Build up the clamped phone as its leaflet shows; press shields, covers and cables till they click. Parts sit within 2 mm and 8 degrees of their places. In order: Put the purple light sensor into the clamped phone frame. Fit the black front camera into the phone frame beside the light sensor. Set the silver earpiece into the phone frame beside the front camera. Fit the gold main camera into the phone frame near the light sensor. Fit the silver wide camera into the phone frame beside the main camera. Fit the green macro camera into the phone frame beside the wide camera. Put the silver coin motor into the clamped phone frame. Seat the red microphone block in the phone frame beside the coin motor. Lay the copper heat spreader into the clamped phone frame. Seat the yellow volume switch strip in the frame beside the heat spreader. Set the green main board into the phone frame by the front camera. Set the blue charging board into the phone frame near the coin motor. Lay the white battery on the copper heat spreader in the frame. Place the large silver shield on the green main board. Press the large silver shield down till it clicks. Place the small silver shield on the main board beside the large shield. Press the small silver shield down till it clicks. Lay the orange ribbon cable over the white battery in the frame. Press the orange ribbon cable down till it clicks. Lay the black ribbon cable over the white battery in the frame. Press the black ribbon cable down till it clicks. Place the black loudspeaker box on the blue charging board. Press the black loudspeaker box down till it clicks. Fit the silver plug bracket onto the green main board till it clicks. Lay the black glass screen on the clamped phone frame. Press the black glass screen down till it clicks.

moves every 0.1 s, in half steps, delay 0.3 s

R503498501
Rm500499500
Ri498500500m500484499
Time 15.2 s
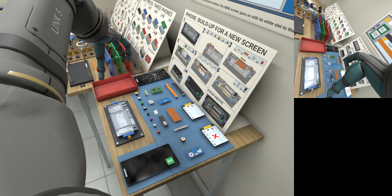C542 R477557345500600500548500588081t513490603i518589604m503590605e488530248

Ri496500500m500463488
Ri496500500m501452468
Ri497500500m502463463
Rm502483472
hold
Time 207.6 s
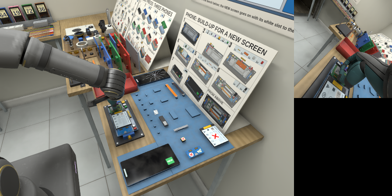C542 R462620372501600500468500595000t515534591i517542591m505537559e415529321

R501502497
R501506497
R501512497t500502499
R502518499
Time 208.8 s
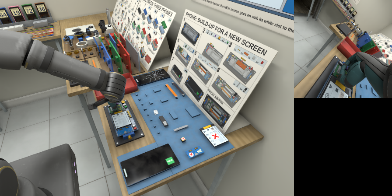C542 R462622372500600501468499595000t515534589i516542589m505537554e416529322

hold
R501510497t502513494i502489494
R501496497t501506498i501497499m500499504
R501492497t500497501i499506502m500498505
R502488499t500493501i498510502m500498507
R506482498500500500500i499509501m500500506
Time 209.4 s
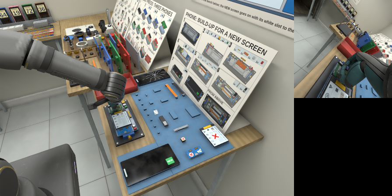C542 R462622372500600500468500595000t515534589i517542590m505537554e416529322

R508478502i499505501
R508478502
R507484503
R506490501
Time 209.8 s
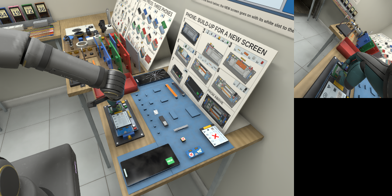C542 R462619372501600500468500595003t515528590i516551592m505536561e415528320

hold
hold
hold
hold
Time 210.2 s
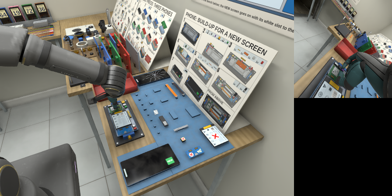C542 R463617373501600500468500595004t515527590i515552592m505536562e416528320

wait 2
R503500498500502500500t500497500i500503499
R508500497501508502500
R521500496502522503500
R534500494503536505500
R548500493505552508500
R554500491505562508500
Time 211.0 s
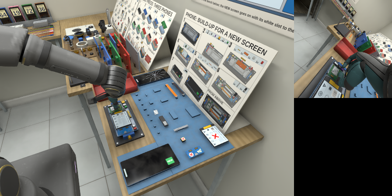C542 R464617373500600500472500596008t515525590i515554591m505536562e416528320

R560500490507568510500
R561500491507570510500
R563500490507570510500
R561500491507570510500
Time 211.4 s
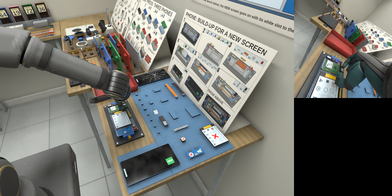C542 R474617371495600505512496599009t515524590i515555591m505536562e416527320

R560500490507570510500
R560500490507570510500
R562500489505570508500e502506506
R563500490505570508500
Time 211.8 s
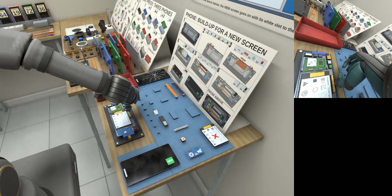C542 R483617370492599511547494588009t515524590i515555591m505536562e416528321

R561500491505570508500
R558504491507568510500
R552514492505562508500
R545524492505552508500
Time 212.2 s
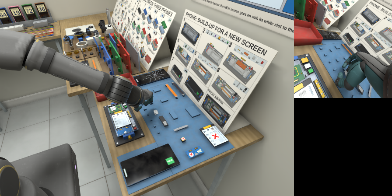C542 R494617369492598518580495560009t515524590i515555591m505536562e417530322

R531528497503536505500
R518526495502522503500
R509516499
hold
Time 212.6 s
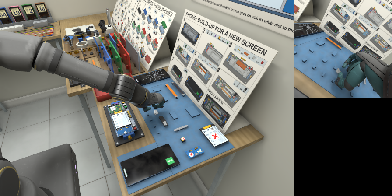C542 R502621368494597523596499529009t515524590i515555591m505536562e418534327

hold
R501498497
hold
hold
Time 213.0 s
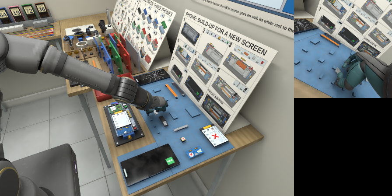C542 R503623367495597523596499527009t515524590i515555591m505536562e418535328

hold
R501502502506498506500
R502504506512496511500
R499510510519494519500
R500514512520492520500
R498516508515494516500
R502512503
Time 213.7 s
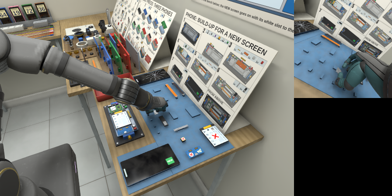C542 R503624369489595529596502528009t515524590i515555591m505536562e421535328

hold
R502502499
hold
hold
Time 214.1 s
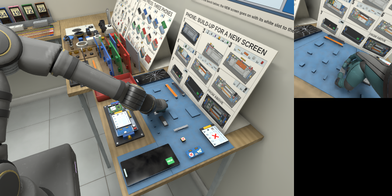C542 R502626370482592535595507531009t515524590i515555591m505536562e425537329

hold
Rt500502500i500498500
Rt500505500i500496500
hold
Ri500496500
Rt500497500
Rt500499499i500498499
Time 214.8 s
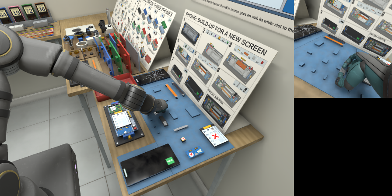C542 R502626370482592535595507531005t515527590i515552591m505536562e424537329

Rt500500499m500500498
Rt500502499i500498499m500500497
hold
R502496499m500500497
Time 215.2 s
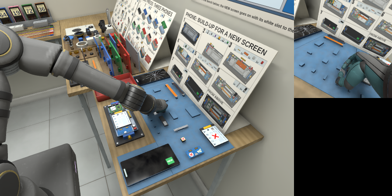C542 R502626370482592535595507531004t514526590i515550591m505536562e424537329

R502488499
R501472497
R501454497
R501436497e492462465
